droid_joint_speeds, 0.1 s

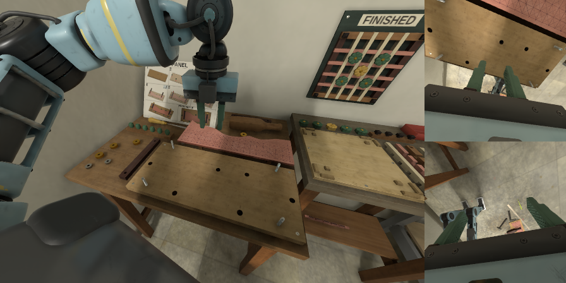R joints 152 83 -100 124 104 -104 42, 379 -399 954, 0 1 -100, 1 -100 -1, 110. L joints 150 41 -94 103 -67 98 -99, 483 188 1021, 0 0 -100, 31 -95 0, 34. Torso joints 319. Base. Head 29 41. Camera 215 40 1227, 66 36 -66, 48 -88 0

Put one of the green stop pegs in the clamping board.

[-0.01, 0.00, 0.01, 0.00, 0.00, 0.00, 0.00, 0.00, -0.13, 0.54, -0.06, 0.04, -0.23, 0.04, -0.06, 0.69, 0.000, 0.000, 0.000, 0.00, 0.00, 0.00]
